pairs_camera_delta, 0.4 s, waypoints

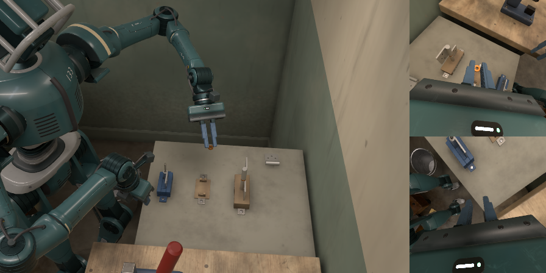R -183 180 1265, 16 50 85, 87 33 -36, 25. L 18 22 1343, 14 99 -5, -98 13 -15, 14. Base. Camera 1170, 2 -70 -72

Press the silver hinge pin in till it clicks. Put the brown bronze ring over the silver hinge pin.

R: position x=+0 y=+0 z=+0 | L: position x=-147 y=+40 z=+45 rotation rx=-0.5 ry=+17.6 rz=+18.4 grip=-4 | base forward=+0 left=+0 turn_left=+0.0
